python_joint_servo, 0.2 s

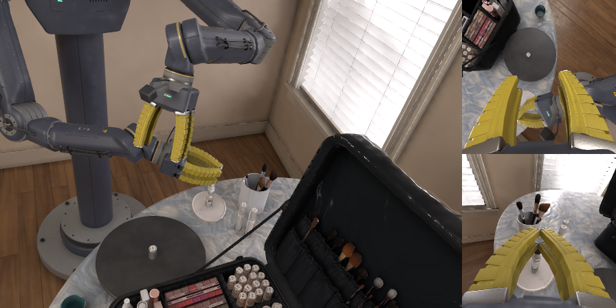R joints 26 1 -41 85 -147 35 -33, 646 188 877, 56 79 -24, 82 -58 0, 0. L joints 72 22 -69 94 -142 101 -19, 655 9 1011, 21 -29 -93, -81 -58 0, 71. Camera 1238 -258 1505, -63 50 -60, 52 84 16
right.servo_j([0.449, 0.015, -0.721, 1.480, -2.563, 0.611, -0.585])
right.gripper.move(0.000)
left.servo_j([1.259, 0.381, -1.209, 1.639, -2.472, 1.760, -0.331])
left.gripper.move(0.071)

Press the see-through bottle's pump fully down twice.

right.servo_j([0.445, 0.019, -0.731, 1.456, -2.528, 0.577, -0.603])
left.servo_j([1.259, 0.381, -1.209, 1.638, -2.472, 1.760, -0.331])
left.gripper.move(0.070)
